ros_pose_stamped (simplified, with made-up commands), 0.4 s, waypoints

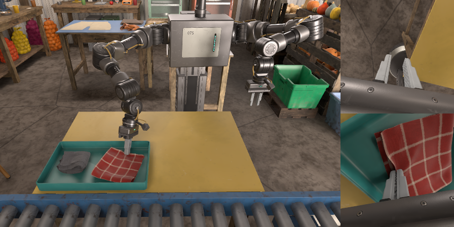R 637 -409 845, 40 -15 -90, 85 -32 43, 2. L 443 235 962, 0 0 -100, 0 -100 0, 25. Base. Camera 1445 -283 1572, -83 7 -55, 8 100 1
right_pose: {position: {x: 0.6370, y: -0.4087, z: 0.8446}, orientation: {x: 0.802, y: 0.555, z: 0.125, w: 0.180}}
right_gripper: {position: 0.0017}
left_pose: {position: {x: 0.4434, y: 0.2349, z: 0.9622}, orientation: {x: -1.000, y: -0.001, z: 0.001, w: 0.002}}
left_gripper: {position: 0.0254}
base: {forward: 0.0000, left: 0.0000, turn_left: 0.000}

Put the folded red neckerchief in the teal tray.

right_pose: {position: {x: 0.6356, y: -0.4086, z: 0.8471}, orientation: {x: 0.802, y: 0.555, z: 0.124, w: 0.179}}
right_gripper: {position: 0.0136}
left_pose: {position: {x: 0.4437, y: 0.2347, z: 0.9620}, orientation: {x: -1.000, y: -0.001, z: 0.001, w: 0.002}}
base: {forward: 0.0001, left: 0.0000, turn_left: 0.000}
